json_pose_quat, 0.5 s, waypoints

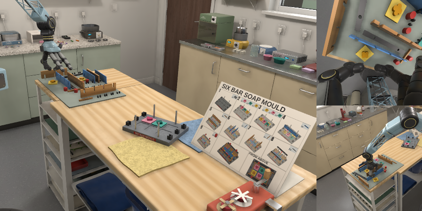R 708 306 95, -7 -16 -98, 6 -99 15, 25, tips 0 -25 158, 30 124 157, 0 23 160, -30 123 158. Camera -442 -1201 681, 77 49 -40, 55 -83 5
{"arm": {"position": [0.708, 0.306, 0.095], "rotation": [0.079, 0.996, 0.030, -0.036], "gripper": 0.025, "thumb": [0.000, -0.025, 0.158], "index": [0.030, 0.124, 0.157], "middle": [0.000, 0.023, 0.160], "ring": [-0.030, 0.123, 0.158]}}

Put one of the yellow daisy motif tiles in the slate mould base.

{"arm": {"position": [0.708, 0.309, 0.027], "rotation": [0.074, 0.996, 0.029, -0.034], "thumb": [0.000, -0.026, 0.158], "index": [0.030, 0.124, 0.158], "middle": [0.000, 0.024, 0.160], "ring": [-0.030, 0.126, 0.157]}}
